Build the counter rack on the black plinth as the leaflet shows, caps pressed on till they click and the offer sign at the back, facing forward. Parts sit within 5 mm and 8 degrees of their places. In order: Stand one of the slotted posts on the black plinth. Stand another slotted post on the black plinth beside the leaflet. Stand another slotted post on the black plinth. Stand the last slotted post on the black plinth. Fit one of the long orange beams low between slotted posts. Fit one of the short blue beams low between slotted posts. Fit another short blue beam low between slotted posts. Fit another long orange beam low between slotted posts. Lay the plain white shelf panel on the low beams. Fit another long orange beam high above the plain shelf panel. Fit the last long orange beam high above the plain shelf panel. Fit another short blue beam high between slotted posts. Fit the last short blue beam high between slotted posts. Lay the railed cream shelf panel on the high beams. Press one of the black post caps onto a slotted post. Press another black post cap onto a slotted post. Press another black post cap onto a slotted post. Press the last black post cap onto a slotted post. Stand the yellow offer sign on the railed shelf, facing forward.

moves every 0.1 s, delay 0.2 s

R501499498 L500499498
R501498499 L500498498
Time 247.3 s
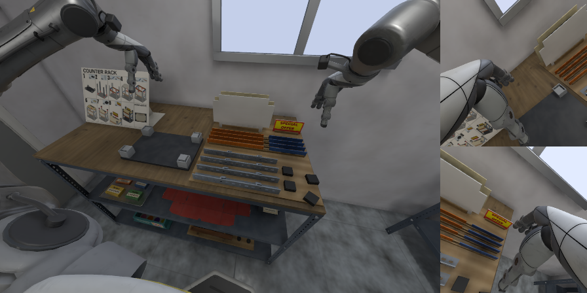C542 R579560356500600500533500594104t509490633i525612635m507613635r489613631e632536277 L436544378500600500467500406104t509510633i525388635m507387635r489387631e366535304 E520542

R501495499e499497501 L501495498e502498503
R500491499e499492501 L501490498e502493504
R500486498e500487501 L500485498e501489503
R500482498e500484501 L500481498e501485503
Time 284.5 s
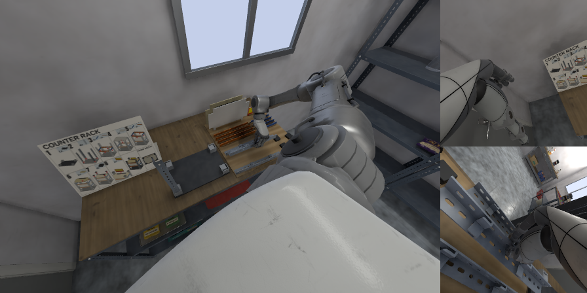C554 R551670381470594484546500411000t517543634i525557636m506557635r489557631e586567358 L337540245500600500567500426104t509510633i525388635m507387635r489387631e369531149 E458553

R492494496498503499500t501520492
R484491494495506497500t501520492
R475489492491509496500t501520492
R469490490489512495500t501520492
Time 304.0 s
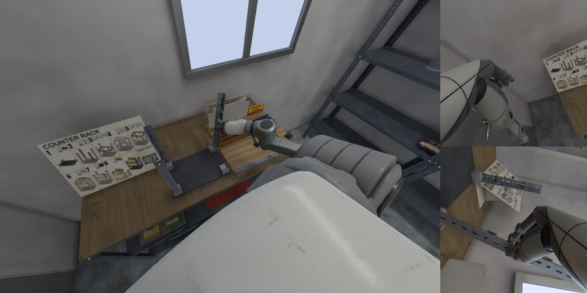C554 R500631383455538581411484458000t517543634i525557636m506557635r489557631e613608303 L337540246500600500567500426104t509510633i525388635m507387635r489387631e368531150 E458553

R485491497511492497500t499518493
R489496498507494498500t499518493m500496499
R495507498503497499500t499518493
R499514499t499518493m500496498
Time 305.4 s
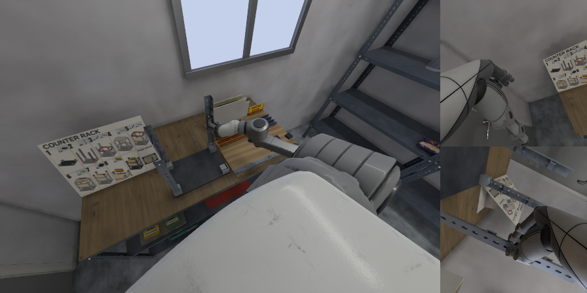C554 R490631382443524579419499442000t517543634i525557636m506558635r489557632e607613306 L337540246500600500567500426104t509510633i525388635m507387635r489387631e369531149 E458553

Rt498518493
R501499499501500501500t498518493
R501501499t498518493
R501505499501499500500t498518493
R501507500500498499500t498518493
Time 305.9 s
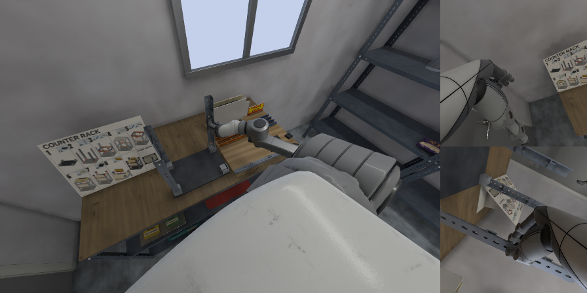C554 R490631382443523579419499442000t517543634i525557636m506558635r489557632e607613306 L337540246500600500567500426104t509510633i525388635m507387635r489387631e369531149 E458553

R501508500500498499500t497518493
R501506500500498500500t497518493
R501503499500499500500t497518493
Rt497518493
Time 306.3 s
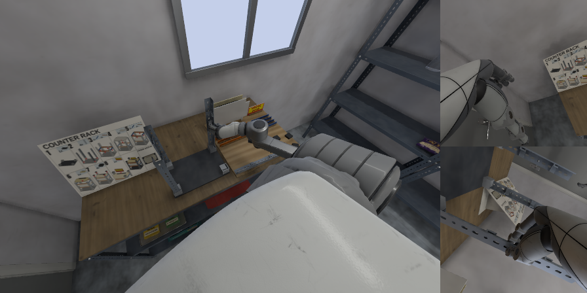C554 R490634382442523578420500440000t517543634i525557636m506558635r489557632e605615305 L337540246500600500567500426104t509510633i525388635m507387635r489387631e369531149 E458553

Rt497518493
Rt497518493
R500499499t497518493
R500500499t497518493
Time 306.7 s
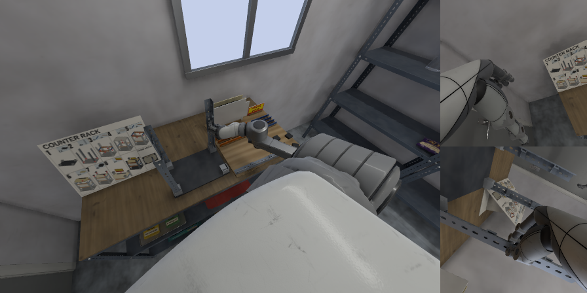C554 R491635382441523577420500439000t517543634i525557636m506558635r489557632e605616305 L337540246500600500567500426104t509510633i525388635m507387635r489387631e369531149 E458553

R500502499t497518493
R501504499t497518493
R501505499t497518493
R501505499t497518493
R501504499499500501500t497518493
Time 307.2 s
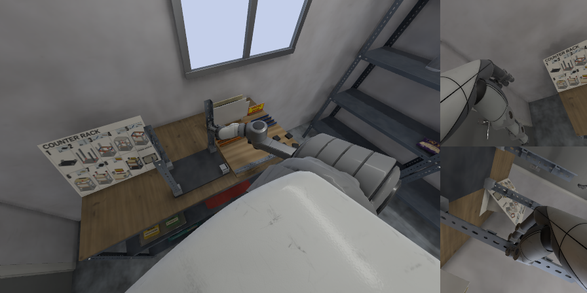C554 R490636382441523577420500440000t517543634i525557636m506558635r489557632e604616304 L337540246500600500567500426104t509510633i525388635m507387635r489387631e369531149 E458553

Rt497517493
R501499499t497517493r500496498
Rt497518493
Rt497518493
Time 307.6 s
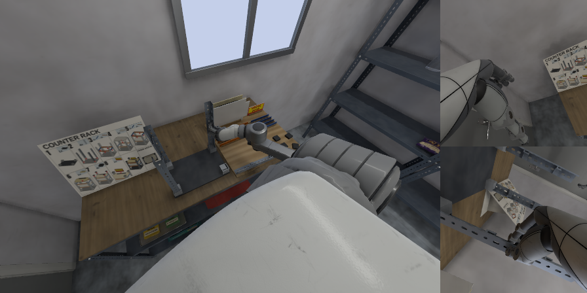C554 R490638382441524577420499439000t517543634i525557636m506558635r489557632e603618303 L337540246500600500567500426104t509510633i525388635m507387635r489387631e369531149 E458553

R501503499t497518493r500497499
R501510499t496518493e492510494
R501516499t496518493e489513491
R500517499t496518493r500496498e489512492
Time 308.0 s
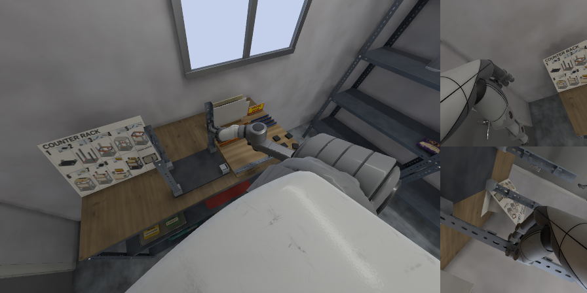C554 R490639382441524577420499439000t517543634i525557636m506557635r489557632e603618303 L337540246500600500567500426104t509510633i525388635m507387635r489387631e369531149 E458553

R500513499t498509497i499494497m500498499r500498499e492508495
R500506499t500501500i500500501m500499500r500501500
Rt500500499i500501500m500501500
R501502499t500500499i500501500r500501500
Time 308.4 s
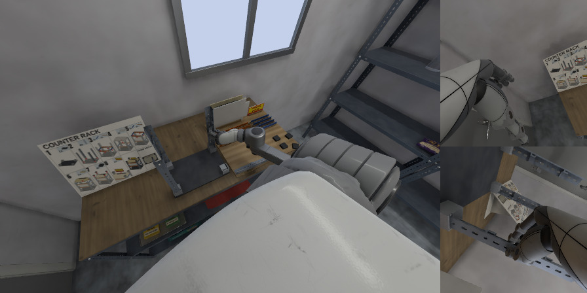C554 R490645382441523577420499439000t517542634i525557636m507557635r489557631e599623300 L337540246500600500567500426104t509510633i525388635m507387635r489387631e369531150 E458553

Ri500503500m500502500r500501500
R501500500t500501500i501507501m500502500r500502500
Rt500497500i500509500m500505500r500505500
Rt499492500i500510497m500508500r500509500
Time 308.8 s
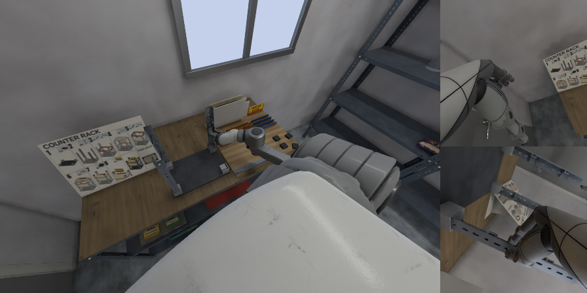C554 R490646382441524577420499439002t517540634i524557636m507559635r489559632e599623299 L337540246500600500567500426104t509510633i525388635m507387635r489387631e369531150 E458553

Ri500509498
Rt499497500i500505499
Ri500501501
hold
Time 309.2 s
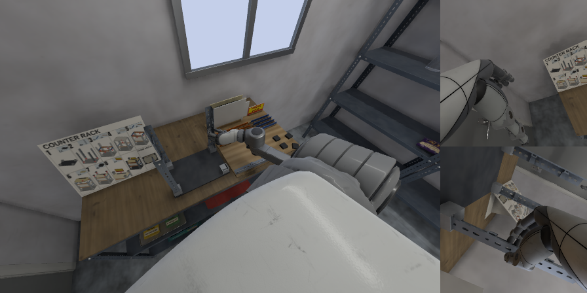C554 R490646382441524577420499440018t516533634i525568635m507567635r489568632e599623299 L337540246500600500567500426104t509510633i525388635m507387635r489387631e369531150 E458553

R503499495
R507499487
R511497481
R512494478
R512494483499501500500
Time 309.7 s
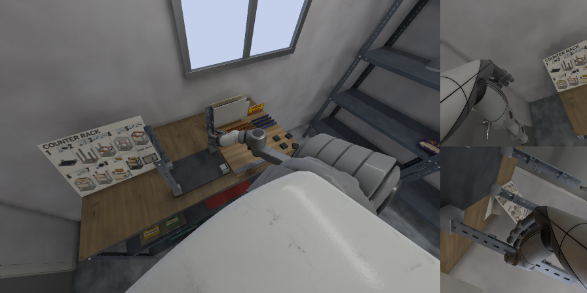C554 R491646380441524577420499440018t516533634i524567636m507567635r489568632e600623297 L337540246500600500567500426104t509510633i525388635m507387635r489387631e369531149 E458553

R513497492496504501500
R514502499492506502500
R517506503488509503500
R518506504486510503500
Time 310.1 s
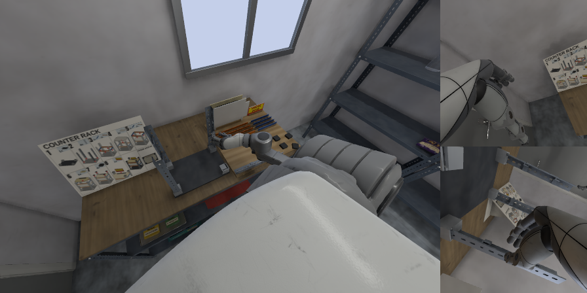C554 R497644374444526578418496443018t516533634i524567636m507567635r489568632e605620292 L337540246500600500567500426104t509510633i525388635m507387635r489387631e368531150 E458553

R519507503486511503500
R518507503486512504500
R518507503485512504500
R517506503485512504500
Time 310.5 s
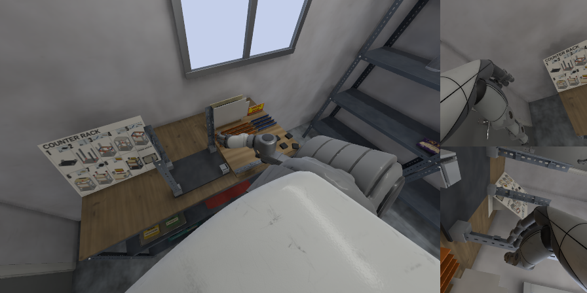C554 R504648375454540579411483457018t516533634i524567636m507568635r489568632e609618289 L337540246500600500567500426104t509510633i525388635m507387635r489387631e368531150 E458553

R516506503485512503500
R515506503485512503500
R515505503485512503500
R515505503485512504500
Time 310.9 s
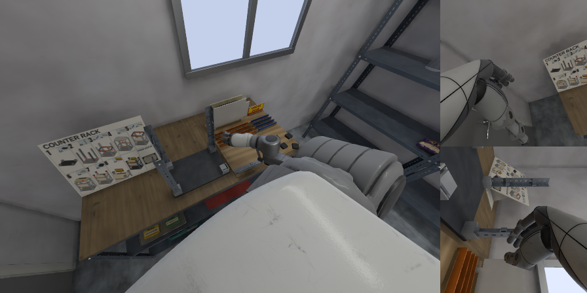C554 R511651377465555576407471477018t516533634i524567636m507568635r489568632e613614288 L337540246500600500567500426104t509510633i525388635m507387635r489387631e368531150 E458553

R515505503485512504500
R515506502485512503500
R515505503486511503500
R515505503486511503500
